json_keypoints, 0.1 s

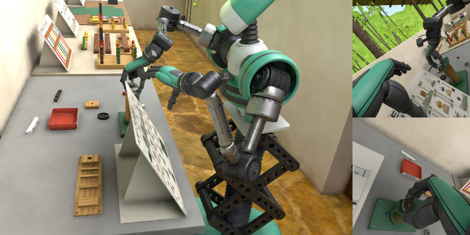R 473 -57 1014, -1 0 -100, 96 -30 -1, 28, tips 15 24 124, 25 66 126, 6 66 125, -10 43 56, -22 42 51. L 410 206 1118, 31 -52 -80, -41 69 -60, 96, tips 15 12 123, 21 -106 124, 4 -106 125, -13 -107 122, -28 -104 102. Base. Camera 577 1174 1536, -20 -87 -46, -98 19 7
{"right": {"points": [474.4, -57.2, 1133.6, 450.2, -49.6, 1013.9, 495.8, -63.7, 1013.3], "thumb": [15.2, 23.6, 124.5], "index": [24.6, 66.5, 125.7], "middle": [6.2, 66.1, 125.2], "ring": [-10.5, 42.6, 55.9], "little": [-21.8, 41.7, 50.5]}, "left": {"points": [372.6, 268.2, 1213.5, 385.8, 245.9, 1082.8, 433.4, 166.4, 1152.7], "thumb": [15.1, 12.0, 123.1], "index": [21.1, -105.7, 124.2], "middle": [4.0, -106.2, 125.3], "ring": [-12.5, -106.9, 121.5], "little": [-28.1, -104.4, 102.2]}, "base": [0.0, 0.0, 0.000]}

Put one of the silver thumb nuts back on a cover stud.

{"right": {"points": [474.9, -56.8, 1133.8, 447.4, -61.0, 1014.1, 499.8, -50.3, 1013.6], "thumb": [15.1, 19.5, 124.4], "index": [24.0, 70.4, 125.7], "middle": [6.2, 70.1, 125.2], "ring": [-10.3, 42.4, 56.0], "little": [-21.1, 40.8, 51.2]}, "left": {"points": [372.9, 267.9, 1213.6, 386.1, 245.6, 1082.9, 433.7, 166.1, 1152.7]}}
